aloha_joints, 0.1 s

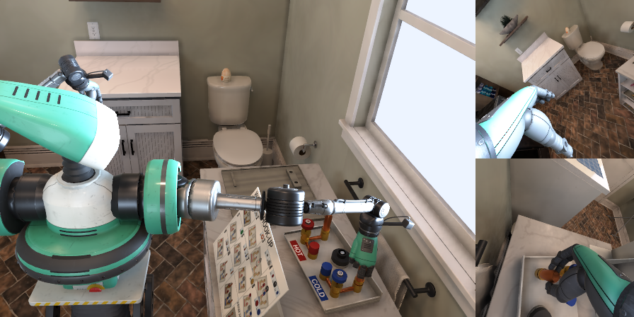R joints 75 106 -105 45 104 -85 138, 38 -808 925, 28 -11 -95, -90 33 -30, 23, tips 15 26 124, 24 64 125, 6 63 125, -10 42 56, -22 42 51. L joints 94 32 -56 104 62 -108 59, 490 83 1237, 0 0 -100, -100 0 0, 96, tips 15 12 123, 21 -106 124, 4 -106 125, -13 -107 122, -28 -104 102. Torso joints 307. Base. Camera -760 -318 1884, 83 -7 -56, -6 -100 4
[1.645, 0.551, -0.970, 1.816, 1.088, -1.892, 1.023, 1.00, 0.015, 0.012, 0.123, 0.021, -0.106, 0.124, 0.004, -0.106, 0.125, -0.013, -0.107, 0.122, -0.028, -0.104, 0.102, 1.308, 1.843, -1.837, 0.793, 1.814, -1.477, 2.403, 0.24, 0.015, 0.026, 0.124, 0.024, 0.064, 0.125, 0.006, 0.063, 0.125, -0.010, 0.042, 0.056, -0.022, 0.042, 0.051, 0.307, 0.000, 0.000, 0.000]

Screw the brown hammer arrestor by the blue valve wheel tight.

[1.645, 0.551, -0.971, 1.815, 1.088, -1.891, 1.022, 1.00, 0.015, 0.012, 0.123, 0.021, -0.106, 0.124, 0.004, -0.106, 0.125, -0.013, -0.107, 0.122, -0.028, -0.104, 0.102, 1.275, 1.929, -1.796, 0.953, 1.697, -1.351, 2.060, 0.27, 0.014, 0.023, 0.124, 0.024, 0.065, 0.125, 0.006, 0.066, 0.125, -0.010, 0.041, 0.056, -0.021, 0.041, 0.051, 0.307, 0.000, 0.000, 0.000]
